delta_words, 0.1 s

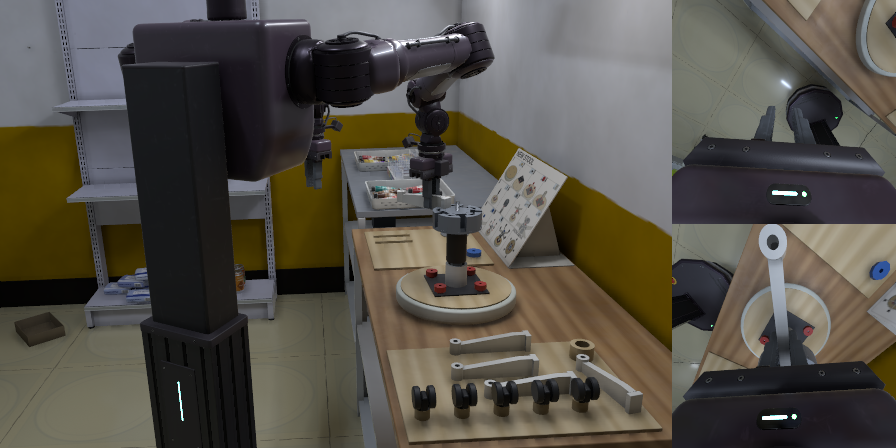R 228 449 1578, 0 100 0, 76 0 64, 13. L -71 414 1676, 0 100 0, 59 0 -81, 25. Base. Camera 693, -1 30 95, 100 3 0

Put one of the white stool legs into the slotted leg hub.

R down 5 tipaway 0 close 13 B500500500
